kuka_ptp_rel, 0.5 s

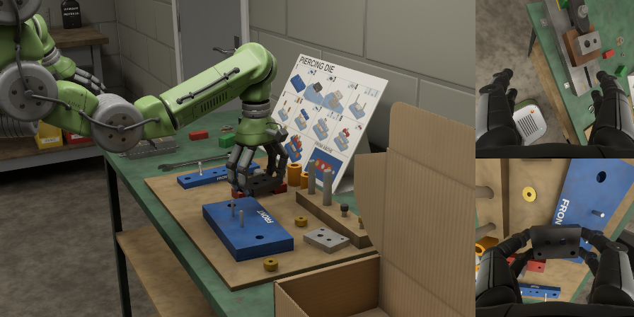R joints -3 3 45 62 126 141 -67, 539 -170 106, 1 0 -100, -96 -27 -1, 71, tips 18 -42 146, 18 45 147, -18 45 147, -18 -41 146. L joints 71 -12 22 120 151 136 -131, 287 521 166, 44 21 -87, 86 -38 34, 126, tips 18 74 147, 18 -74 147, -18 -74 147, -18 74 147. Torso joints 808. Base. Camera 14 -1324 616, 36 87 -34, 92 -40 -4

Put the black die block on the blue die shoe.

R: PTP_REL {A1 2.46, A2 -10.29, A3 12.14, A4 -2.33, A5 0.73, A6 -0.58, A7 -41.55}
R: GRIP(55.8)
L: PTP_REL {A1 -0.05, A2 0.02, A3 -0.02, A4 0.00, A5 -0.02, A6 -0.02, A7 0.05}
